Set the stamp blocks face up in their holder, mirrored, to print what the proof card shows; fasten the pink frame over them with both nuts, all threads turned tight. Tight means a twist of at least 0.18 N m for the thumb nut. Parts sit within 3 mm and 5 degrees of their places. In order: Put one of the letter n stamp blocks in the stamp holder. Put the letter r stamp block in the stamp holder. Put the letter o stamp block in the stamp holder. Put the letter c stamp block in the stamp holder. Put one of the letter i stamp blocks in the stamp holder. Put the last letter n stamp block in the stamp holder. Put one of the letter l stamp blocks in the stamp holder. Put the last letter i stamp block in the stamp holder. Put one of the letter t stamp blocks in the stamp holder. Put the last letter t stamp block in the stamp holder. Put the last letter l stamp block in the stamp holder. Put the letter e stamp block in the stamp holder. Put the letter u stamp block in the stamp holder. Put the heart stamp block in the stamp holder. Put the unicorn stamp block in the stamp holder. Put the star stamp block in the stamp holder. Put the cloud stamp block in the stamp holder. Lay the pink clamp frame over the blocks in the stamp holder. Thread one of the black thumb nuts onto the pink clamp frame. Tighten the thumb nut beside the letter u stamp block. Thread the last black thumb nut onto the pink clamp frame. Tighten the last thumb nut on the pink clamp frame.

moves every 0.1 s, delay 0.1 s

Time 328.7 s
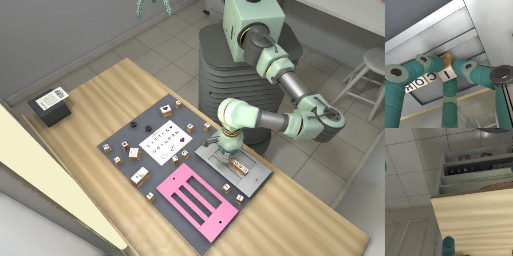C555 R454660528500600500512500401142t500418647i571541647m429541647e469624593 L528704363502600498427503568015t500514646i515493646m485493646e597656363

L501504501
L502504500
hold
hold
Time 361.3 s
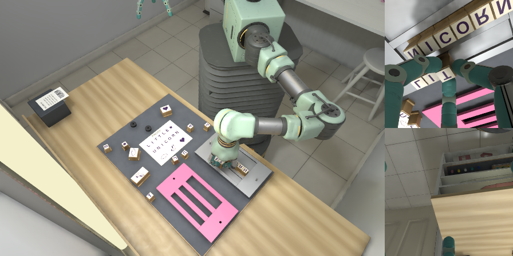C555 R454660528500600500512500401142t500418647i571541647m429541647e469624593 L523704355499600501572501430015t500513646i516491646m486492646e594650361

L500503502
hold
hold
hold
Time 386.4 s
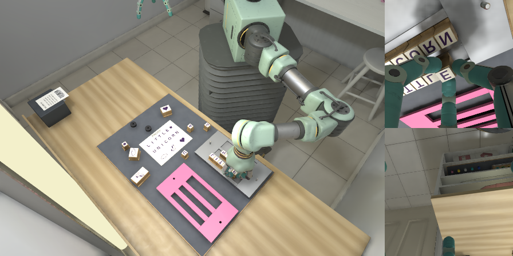C555 R454660528500600500512500401142t500418647i571541647m429541647e469623593 L534704344498600499573501431015t500513646i516491646m486492647e602652365

L500503501e498505498
L500503501
hold
hold
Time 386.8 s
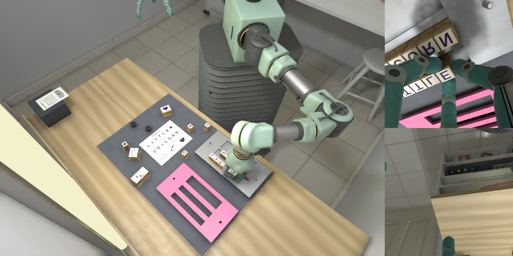C555 R454660528500600500512500401142t500418647i571541647m429541647e469624593 L534705344498600499573501431015t500513646i516491646m486492647e602653365

hold
L500499501i494501498m506501498
L500499501500499500500t500499500i498500499m502500499
Lt500501500i501500500m499500500
L500498500t500503500i502499500m498499500
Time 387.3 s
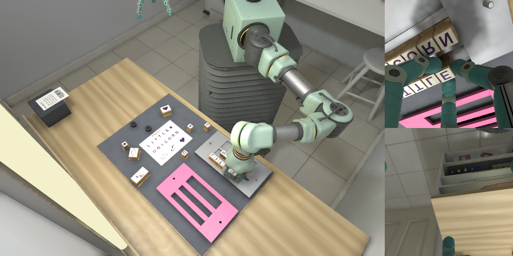C555 R454660528500600500512500401142t500418647i571541647m429541647e469624593 L534705344498600499573501432016t500513646i516491646m485492647e602653365

Lt500504500i503498500m498498500
L501495501t500505500i504497500m497498499
L501485502t500506500i505497500m497498499
L497476503499504500500t500505500i505497500
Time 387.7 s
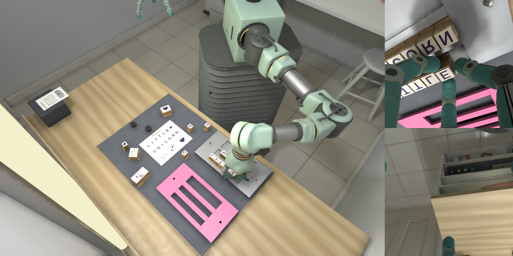C555 R454660528500600500512500401142t500418647i571541647m429541647e469624593 L533705344498600499573501432024t500518646i519489646m482490647e602653365

L481474512499519500500i502499500
L462480522499538500500i498501500
L446489531499553499500t500501500e451495481
L438495535499561499500
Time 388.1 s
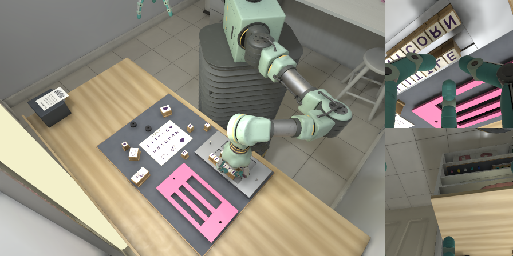C555 R454660528500600500512500401142t500418647i571541647m429541647e469624593 L526698348498600499555500416030t500522646i521488646m481489646e594649361

L436498536500563498500
L436499536500563499500
L439502535500561499500
L444505533500557500500
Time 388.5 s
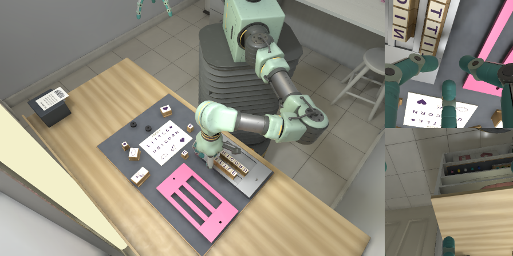C555 R454660528500600500512500401142t500418647i571541647m429541647e469624593 L505697359500600500487500401029t500523646i519489646m481489646e572650356

L455509527500546500500
L468512520500533500500
L482510512500519500500
hold
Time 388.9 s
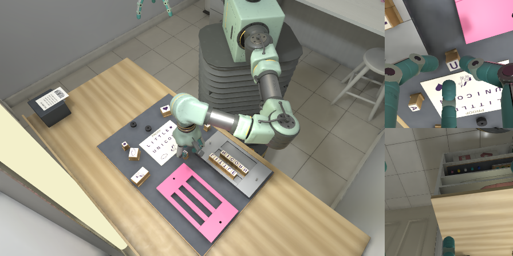C555 R454660528500600500512500401142t500418647i571541647m429541647e469623593 L490701367500600500441500419029t500523646i519489646m481489646e558653355

hold
hold
hold
L501503500
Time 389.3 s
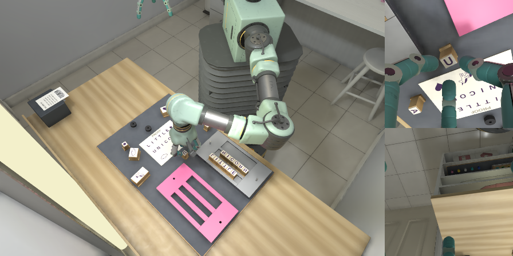C555 R454660528500600500512500401142t500418647i571541647m429541647e469623593 L489702368500600500437500422029t500523646i519489646m481489646e557653355

L501509500
L501512500
L501513500
L501512501
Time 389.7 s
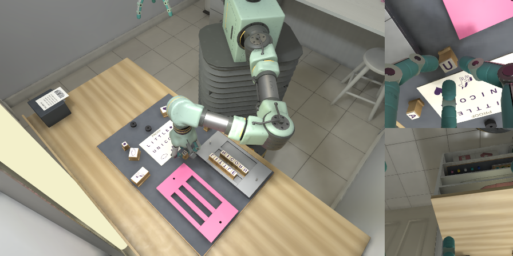C555 R454660528500600500512500401142t500418647i571541647m429541647e469624593 L489706367500600500437500422029t500523646i519489646m481489646e558654355

L501511501t500496500i498502500m503501500
L501507501i497502500m504502500
Lt500496500
Lt500496500i497502500m504502500
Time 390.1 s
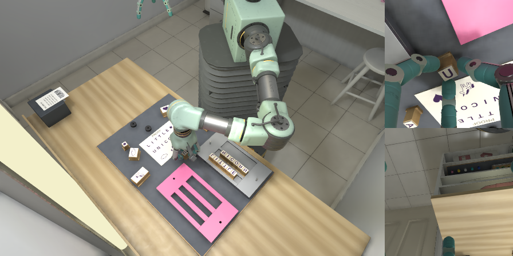C555 R454660528500600500512500401142t500418647i571541647m429541647e469624593 L489709367500600500437500422022t500519646i517490646m484490646e558654355

Lt500496500i497502500m504502500
Lt500496500i501500500m499500500
Lt500496500i501499500m499500500
L500499501t500498499i496502498m504502498
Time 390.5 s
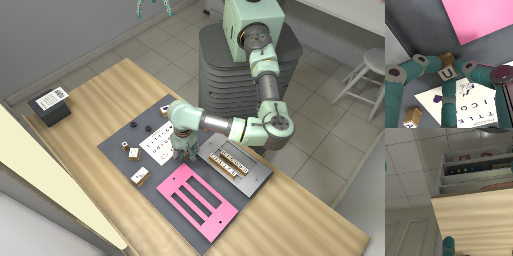C555 R454660528500600500512500401142t500418647i571541647m429541647e469624593 L489709367500600500437500422019t500514647i517491646m484491647e558654355

L500498501t500497498i493504497m508504497
L500496501
L501491501500501500500
L503483501500503500500i494502498
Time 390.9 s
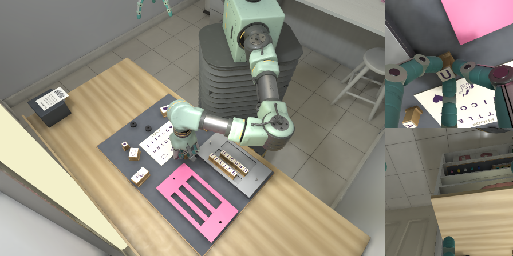C555 R454660528500600500512500401142t500418647i571541647m429541647e469624593 L489708367500600500437500422015t500513646i516492646m486493646e558654355

L506474502500508500500
L515468503499521500500
L525466504499536500500
L533473504499549499500
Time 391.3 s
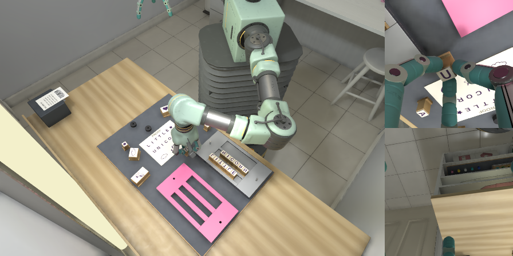C555 R454660528500600500512500401142t500418647i571541647m429541647e469623593 L492700368500600500423500436015t500513646i516492646m486493646e561652355

L538481504500555499500
L539490505500558498500
L539496505500559498500e534495502
L539500505500559498500e536496504
